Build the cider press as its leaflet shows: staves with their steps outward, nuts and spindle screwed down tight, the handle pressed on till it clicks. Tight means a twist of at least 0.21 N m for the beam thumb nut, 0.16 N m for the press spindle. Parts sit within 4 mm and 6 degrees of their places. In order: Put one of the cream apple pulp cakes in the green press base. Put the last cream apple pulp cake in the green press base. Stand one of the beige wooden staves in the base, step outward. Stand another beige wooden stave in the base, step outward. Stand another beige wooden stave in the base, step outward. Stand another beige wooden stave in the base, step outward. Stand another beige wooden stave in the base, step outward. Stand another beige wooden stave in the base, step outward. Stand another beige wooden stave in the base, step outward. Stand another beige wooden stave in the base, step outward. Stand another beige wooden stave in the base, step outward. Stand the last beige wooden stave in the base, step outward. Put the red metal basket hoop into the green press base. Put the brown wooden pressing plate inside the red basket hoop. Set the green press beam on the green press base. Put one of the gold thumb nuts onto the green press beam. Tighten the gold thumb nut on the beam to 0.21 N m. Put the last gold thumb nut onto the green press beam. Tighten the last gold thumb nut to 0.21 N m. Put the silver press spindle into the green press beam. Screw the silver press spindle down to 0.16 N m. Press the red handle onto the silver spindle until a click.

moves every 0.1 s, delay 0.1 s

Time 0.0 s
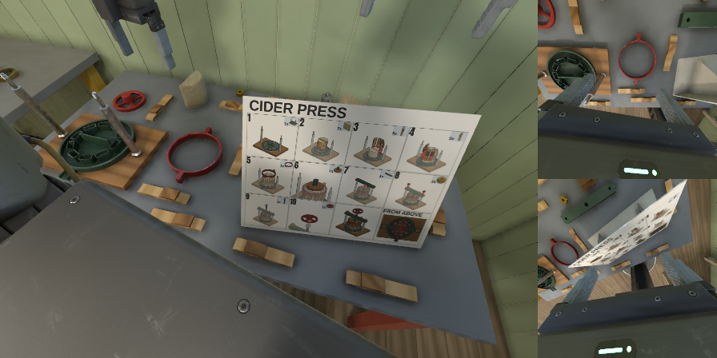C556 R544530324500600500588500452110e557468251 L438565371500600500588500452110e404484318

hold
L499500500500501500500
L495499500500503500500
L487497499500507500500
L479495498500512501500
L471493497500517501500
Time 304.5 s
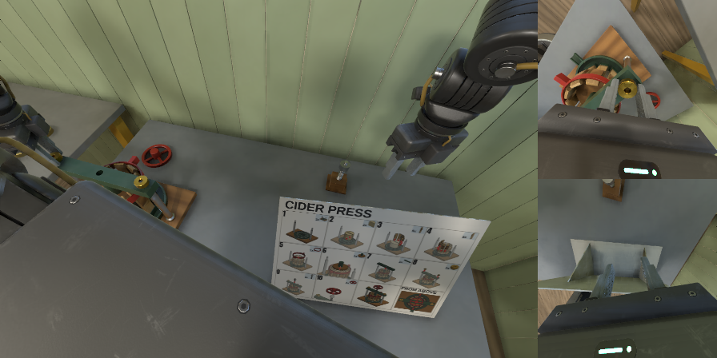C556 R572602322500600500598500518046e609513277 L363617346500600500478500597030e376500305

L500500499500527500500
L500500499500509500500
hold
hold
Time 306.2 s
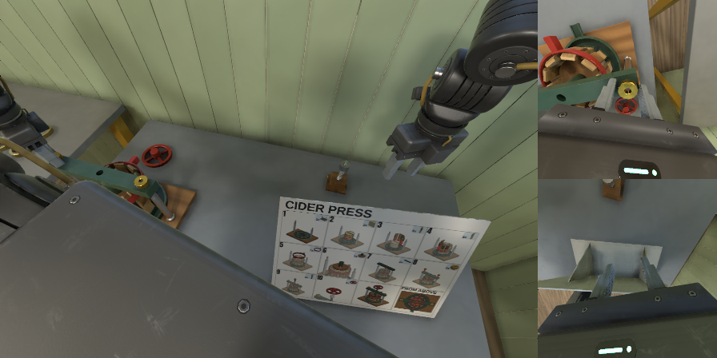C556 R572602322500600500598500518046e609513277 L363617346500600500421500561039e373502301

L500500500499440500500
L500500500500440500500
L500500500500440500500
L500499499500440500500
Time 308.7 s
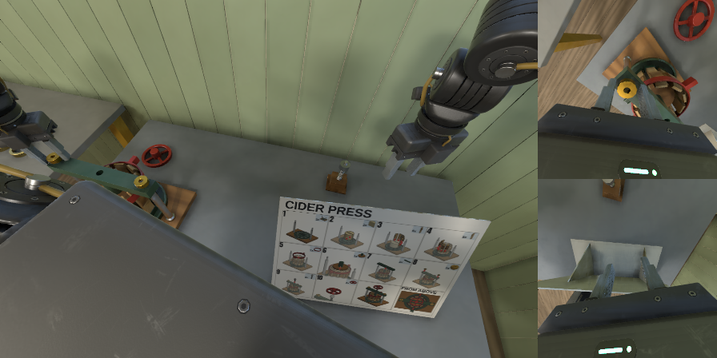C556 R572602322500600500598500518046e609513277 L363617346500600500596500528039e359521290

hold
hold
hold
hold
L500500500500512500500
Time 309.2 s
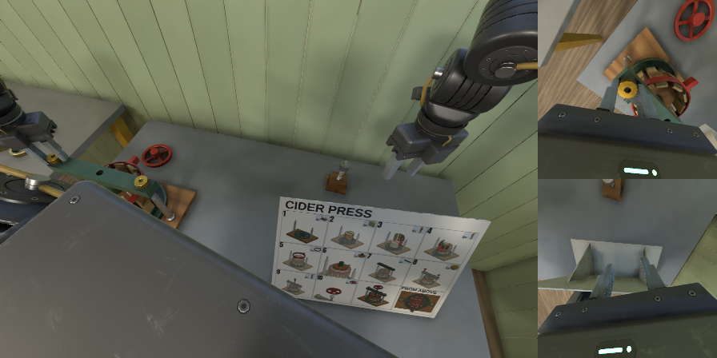C556 R572602322500600500598500518046e609513277 L363617346500600500596500528030e359521290

L500500500500533500500
L500500500500550500500
L501500500500558500500
L501500500500560500500
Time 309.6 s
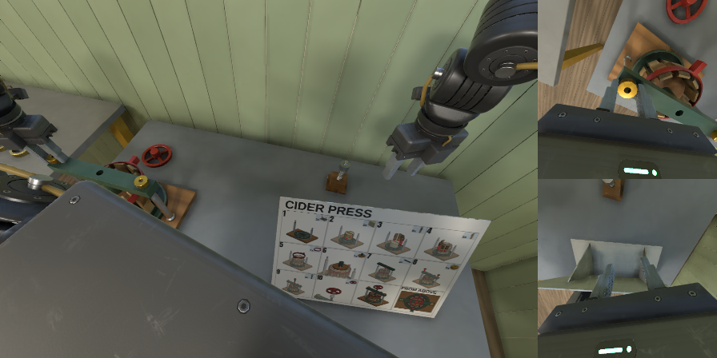C556 R572602322500600500598500518046e609513277 L362617346500600500599500484030e361519291

L501500500500560500500
L501500500500560500500
L501500500500560500500
L502500500500560500500e504493503
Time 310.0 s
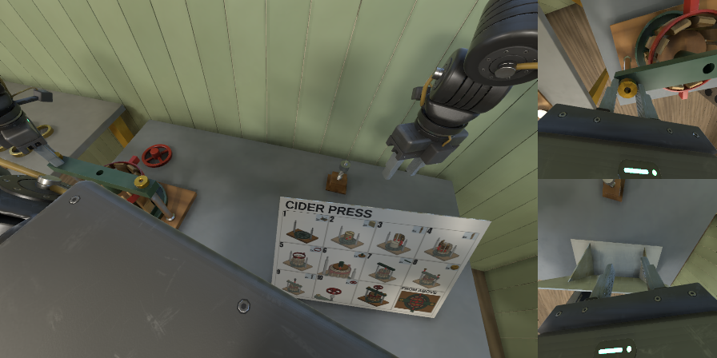C556 R572602322500600500598500518046e609513277 L362617346500600500566500425030e362516292

L502500500500560500500
L502500499500560500500
L502500499500561500500
L502500499500559500500
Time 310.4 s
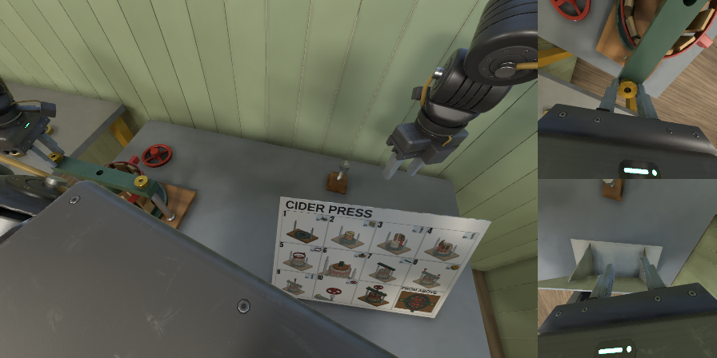C556 R572602322500600500598500518046e609513277 L362617346500600500483500401030e365512294

L502500499500560500500
L502500499500560500500
L502500498500561499500
L502500498500560499500
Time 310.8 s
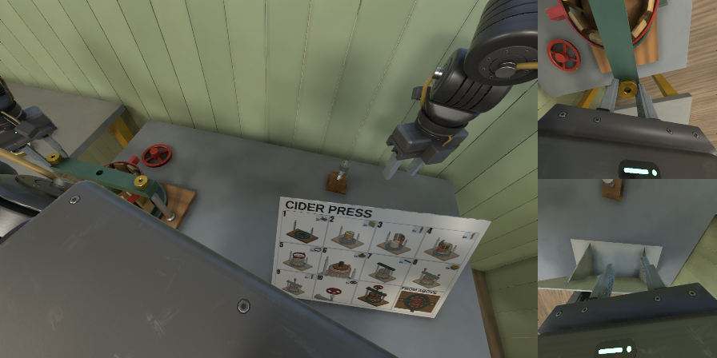C556 R572602322500600500598500518046e609513277 L362617346500600500425500434030e367509296

L501500498500560500500
L501500498500559500500
L501500498500560500500
L501500498500560500500
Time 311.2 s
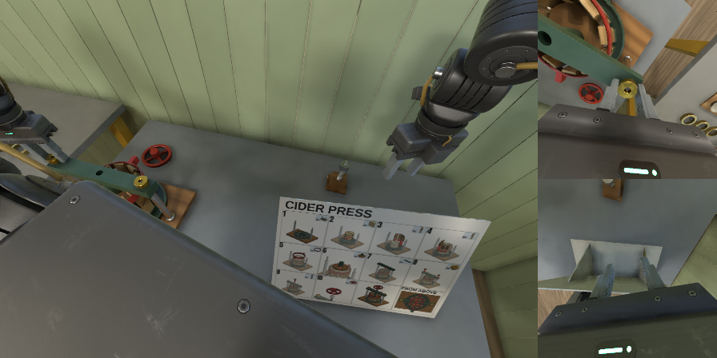C556 R572602322500600500598500518046e609513277 L362617346500600500400500507030e370505299

L501500498499560500500
L500500498499560500500
L500500498500560500500
L500500498500560500500
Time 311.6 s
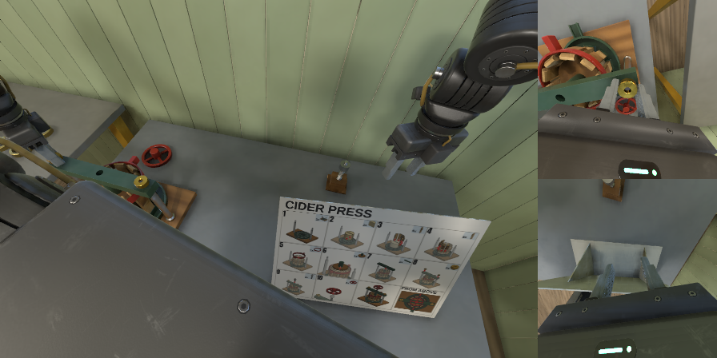C556 R572602322500600500598500518046e609513277 L363617346500600500442500581030e375501303

L500500499500560500500
L500500499500548500500
L500500499500527500500
hold
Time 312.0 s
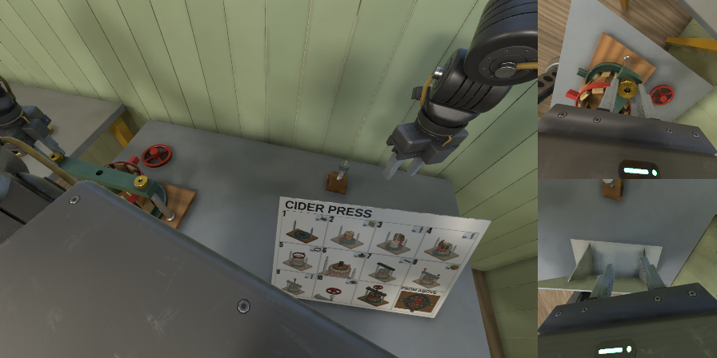C556 R572602322500600500598500518046e609513277 L363618346500600500508500600030e378499307

hold
hold
L500500499500500500515
L500500499500500500509
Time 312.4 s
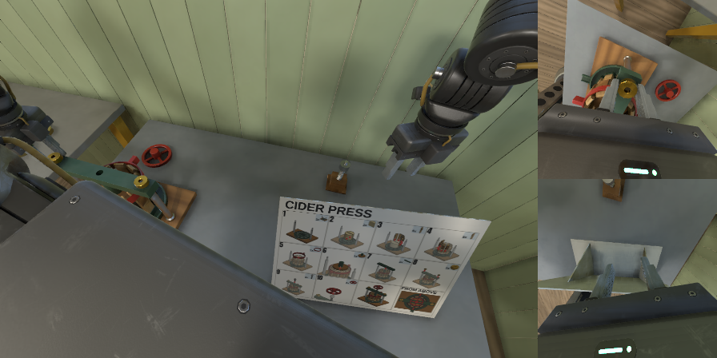C556 R572602322500600500598500518046e609513277 L363618346500600500511500599031e378499307

hold
L500499500
hold
hold
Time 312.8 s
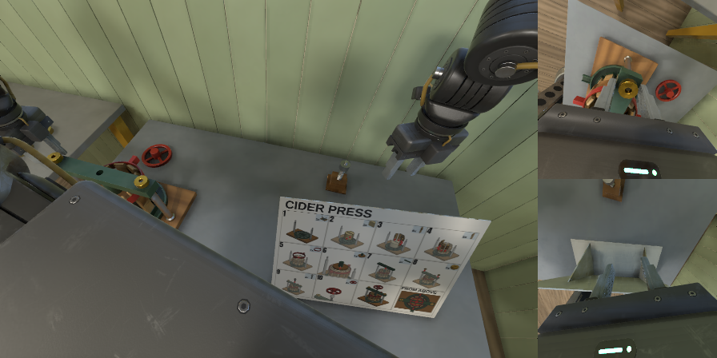C556 R572602322500600500598500518046e609513277 L363618346500600500511500599039e378499307

L500500500500488500500
L500500500500467500500
L500500500500450500500
L500500500500442500500
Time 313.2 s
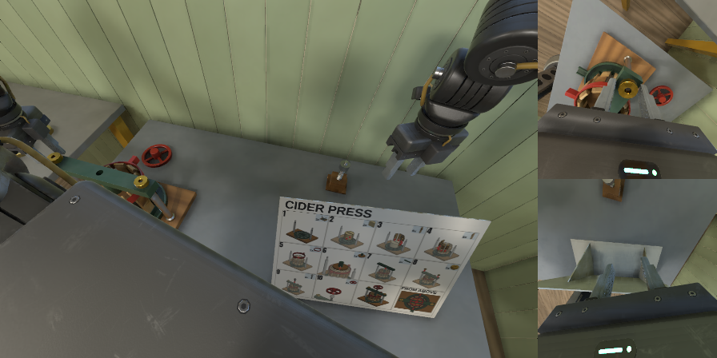C556 R572602322500600500598500518046e609513277 L363617346500600500476500597039e376500305

L500500500500441500500
L500500500500441500500
L500500500499440500500
L500500500499440500500
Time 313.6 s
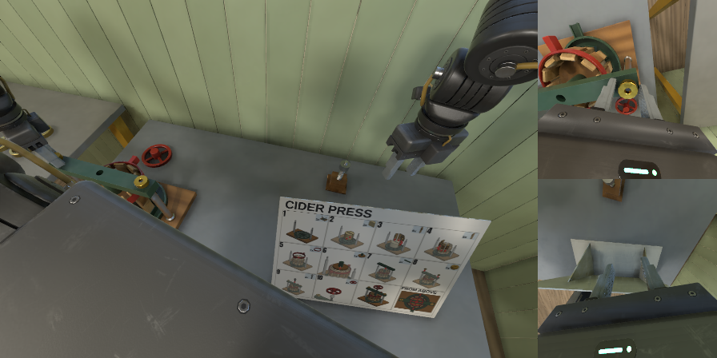C556 R572602322500600500598500518046e609513277 L363618346501600500415501552039e372503301

L500499500500440500500
L500500500500440501500
L500500499500441500500
L500500500500441500500
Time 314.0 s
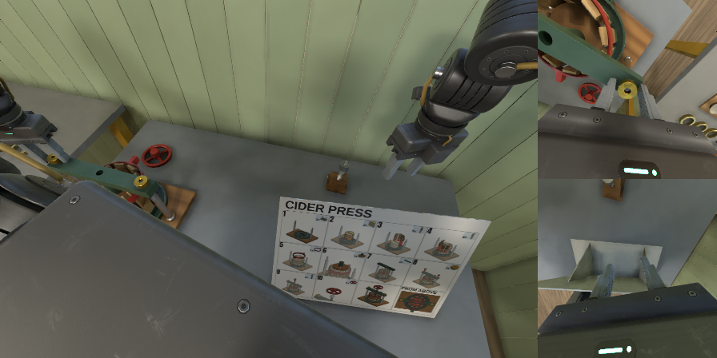C556 R572602322500600500598500518046e609513277 L363618346500600500401500486039e369506299

L500499500500440500500
L500500500499440500500
L501500499500440500500
L501500500500440500500
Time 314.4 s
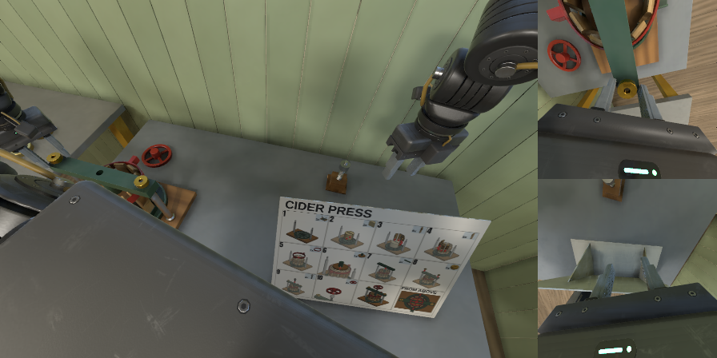C556 R572602322500600500598500518046e609513277 L362617346501600500440501420039e366509296

L500500499500441500500
L500500500499440500500
L500500500499440500500
L501500500500440500500
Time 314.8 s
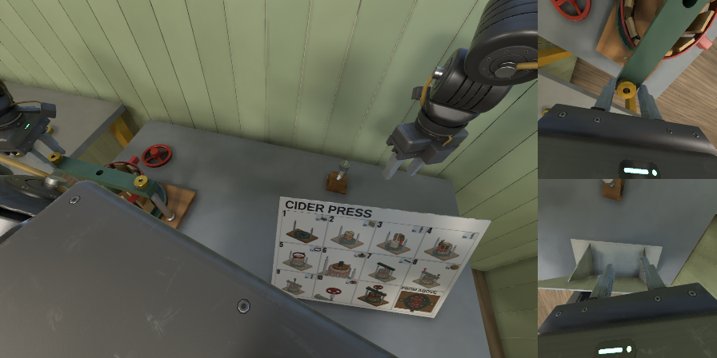C556 R572602322500600500598500518046e609513277 L363618346500600500523500403039e363514293

L500500500500440500500
L500500499500440500500
L500499500500441500500
L500499500500441500500
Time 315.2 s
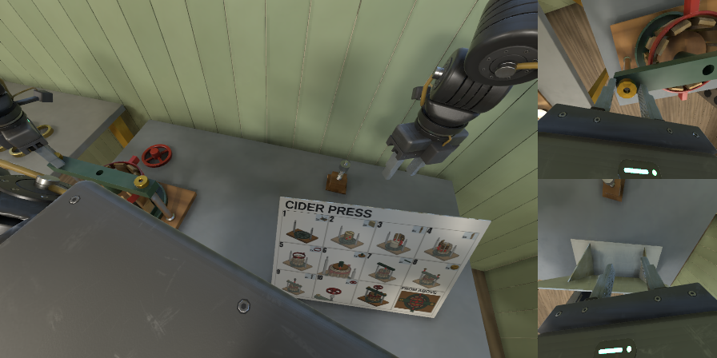C556 R572602322500600500598500518046e609513277 L363618346500600501580501440039e361517292

L500500500500441500500
L500500500499440500500
L500500500500452500500
L500500500500473500500
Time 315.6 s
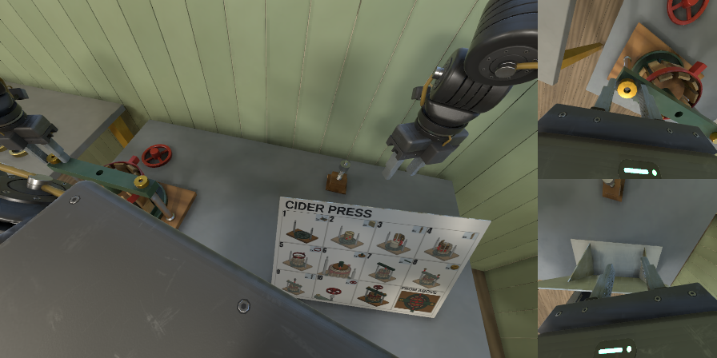C556 R572602322500600500598500518046e609513277 L363617346500600500599500513039e360520291

hold
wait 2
L501500500500500500500
L501500500500500500493
hold
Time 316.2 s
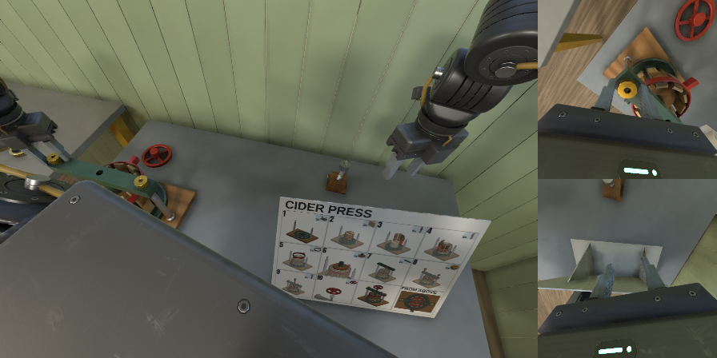C556 R572602322500600500598500518046e609513277 L363618346499600500596500528039e359521290

hold
L500499500500500500493
hold
hold
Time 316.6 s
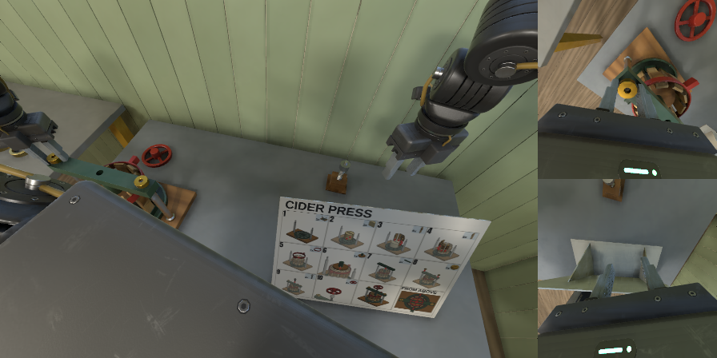C556 R572602322500600500598500518046e609513277 L363618346499600500596501528031e359521290

L501499500500504500500
L501499500500522500493
L501499500500543500504
L501499500500557500500
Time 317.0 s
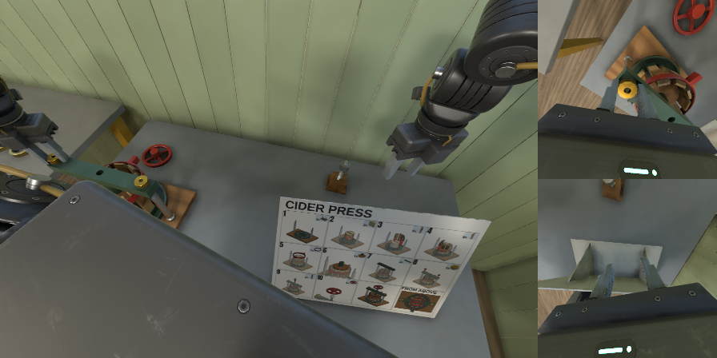C556 R572602322500600500598500518046e609513277 L363618346499600500599501512030e360521291

L501499500500561500500
L501499500500561500500
L501499500500561500500
L501499500500561500500
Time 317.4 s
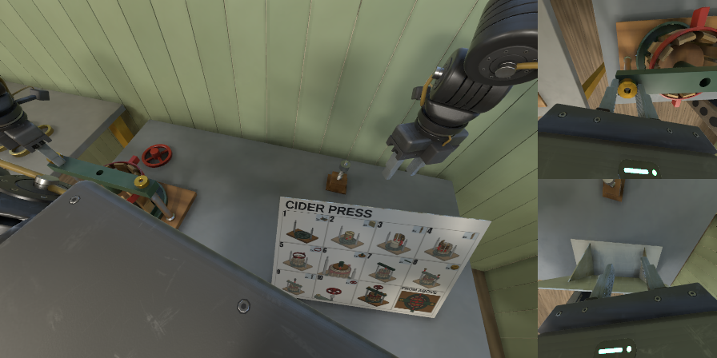C556 R572602322500600500598500518046e609513277 L363618346500600501578501438031e361517292

L501499500500561500500e504492503
L501499499500561500500
L501499499500560500500
L502499499500561500500
